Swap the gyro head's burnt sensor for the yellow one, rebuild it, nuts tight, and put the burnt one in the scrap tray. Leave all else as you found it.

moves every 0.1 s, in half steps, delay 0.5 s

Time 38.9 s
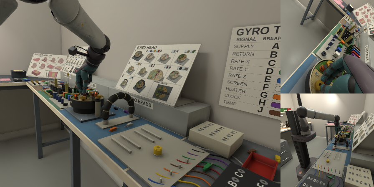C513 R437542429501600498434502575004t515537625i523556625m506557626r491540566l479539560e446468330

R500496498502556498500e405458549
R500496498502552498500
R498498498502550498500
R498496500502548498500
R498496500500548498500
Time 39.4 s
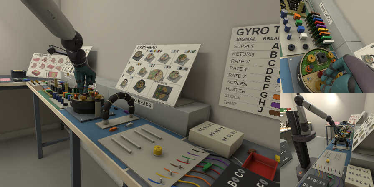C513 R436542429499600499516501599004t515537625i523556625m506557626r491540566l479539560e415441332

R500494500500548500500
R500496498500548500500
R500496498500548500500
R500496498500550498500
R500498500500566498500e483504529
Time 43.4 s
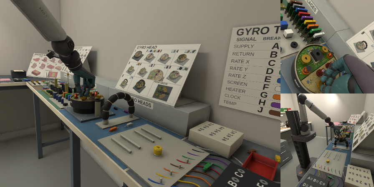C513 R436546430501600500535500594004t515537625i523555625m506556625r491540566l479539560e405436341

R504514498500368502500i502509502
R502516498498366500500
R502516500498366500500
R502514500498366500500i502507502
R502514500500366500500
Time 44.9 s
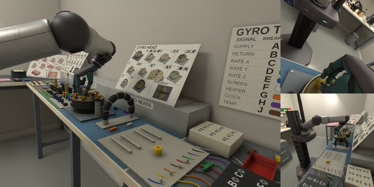C513 R437543430500600499412500453008t515538624i525563628m506559627r491540566l479539560e453488359

R500506496502546500500
R502510496502592500500
R502508494502628500500
R500502494502642500500e498452368
R498500494502644500500
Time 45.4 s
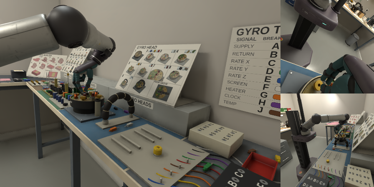C513 R437540430500600500412500453004t516538624i524556625m506557626r491540566l479539560e452485360

R496498496502644502500
R496498496502644502500
R496498498502644500500
R496500498502638500500
R494500498502632498500
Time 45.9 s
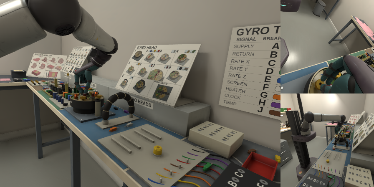C513 R437542430501600499403501526003t516538624i523556625m506556625r491540566l479539560e453479343

R496500498504612498500
R496498500504592498500
R500496500504574498500
R500496498502566498500e386456561
R498496498500562498500
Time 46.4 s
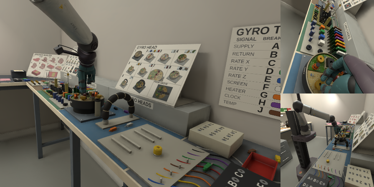C513 R437542429500600498475501597003t516538624i523556625m506556625r491540566l479539560e435456325

R498496498500560498500e411480551
R498494500502560500500
R500494500502560498500e445494534
R500494500502560498500
R500496500500568498500
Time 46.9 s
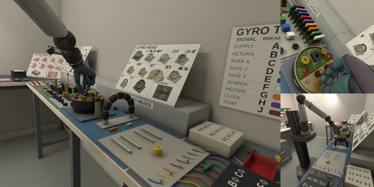C513 R436542429500600500539501592003t516538624i523556625m506556625r491540566l479539560e404436338

R500496500500584500500
R500498500500602500500
R500500500500620500500
R500500502500632498500
R500500502500640500500
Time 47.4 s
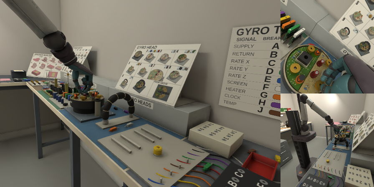C513 R436542430500600500575500566003t516538624i523556625m506556625r491540566l479539560e389433347

R498502500500642500500
R498506498500644502500
R498512498498644502500e541564601
R498522498498644504500e551570593
R500532498498638504500e554570578
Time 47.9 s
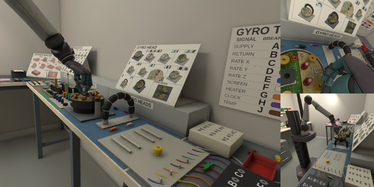C513 R437541430500600501599500489003t516538624i523556625m506556625r491540566l479539560e388436360

R500532498500570504500e533542543
R498526498500480502500e510502500
R496514496500408502500e485468464
R494514498500376502500e474454445
R494512498498368504500t500499500i501503501e472450431
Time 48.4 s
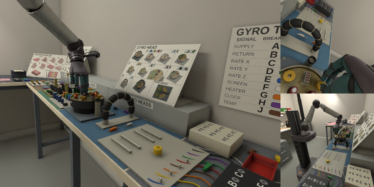C513 R437544431501600500538500407003t516538624i523556625m506556625r491540566l479539560e395447381

R494512498498364502500t500504499i500501500m500500501l500500499e474450421
R496512496498364502500t501509497i500499499m500498499r500500497l500500498e477452415
R496512494500366502500t501513495i499497499m500496498l500500497e481456411
R496512494498366502500t501513496r500500497
R498510492498368502500t502514495i499496499r499500497l501500497
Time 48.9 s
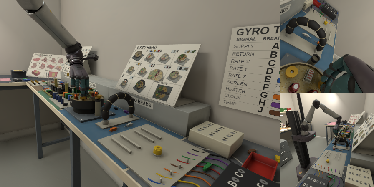C513 R437546430501600500563499422002t515537624i523554624m506554624r491540566l479539560e396447381

R500512492498380500500
R500512490498396500500t502512496i500497500r500500497l501501498
R500512490498408502500t501511497i500498500m500501501r500501497l500500498
R502514490498420502500t501510497i500499500l500500498
R502514492498430502500t501508497m500502501r500501497l500500498
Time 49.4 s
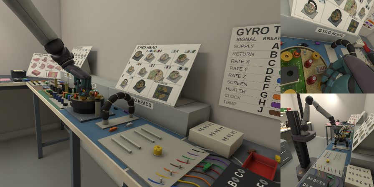C513 R436546431501600501599499511000t515537624i523554624m506550622r491540563l479539557e391437363

R504514492498436500500t501506498i500501500m500503501
R504514492498440500500t501504499i500501501r500501499l500501499e598524445
R504516492498440502500r499501501l500502500e614536435
R504516492498428502500t500508498i500500501m500499500e646562418
R506516492498416502500r500501499l500501500e669594405
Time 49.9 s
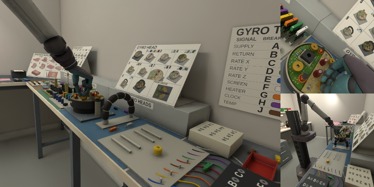C513 R436546430500600500566500575000t515538624i523554624m506550623r490541559l479539553e392434350

R506514492500402502500t500507498m500499500e679626405
R508514494500394502500t500505498i500502501m500501500r500500499e674656423
R508514494500386502500t500504499m500502501r500500501l500499501e657670453
R510514496500380502500t500503499i501503501r500499502l501499502
R510512498500372502500r500499503
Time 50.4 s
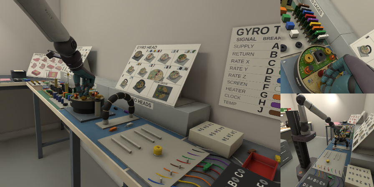C513 R436546430501600499524500597001t515537624i523553624m506553624r490542558l478541552e412439337

R508514498500368500500t500503499l501500502
R506514500500366500500t500503499i500500501m500501500
R506512500500366500500t500505499m500500499l500500499e529582617
R506512500500366500500t500506498i500499500r500501498e514566628
R506514500500366500500m500499500l500501498
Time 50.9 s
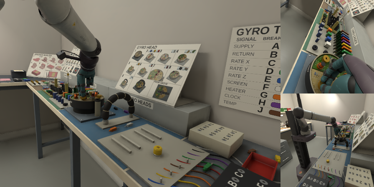C513 R436546430500600500445500584001t516537624i523554624m506553624r490542559l479540553e446469323

R504510502500374500500t500504499m500500501r500501498e481518619
R502486502500412500500t501504499e470476583
R502462500500454500500t501505498e465442543
R500456498t500503499e474446513
Rt499495501i500502501m500503501r500498508l501498507e486466502
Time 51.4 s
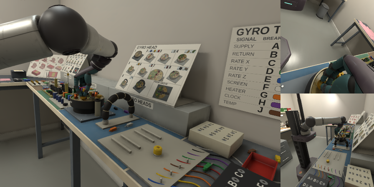C513 R437546430500600500400500500000t515539624i524555624m506553623r490542559l479540553e457490344

hold
Rr500499506
Rt500498501
R500500498500508500500
R500504496500548500500
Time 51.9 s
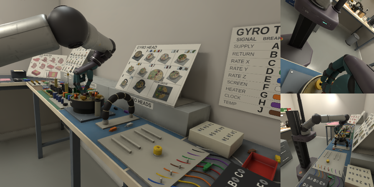C513 R437541430500600500412500453000t516542623i524554624m506553624r490542558l479541553e452485360

R500506494500594500500
R500506492502628500500
R500502494502640500500e494448368
R498498494502644500500
R498498496502644500500
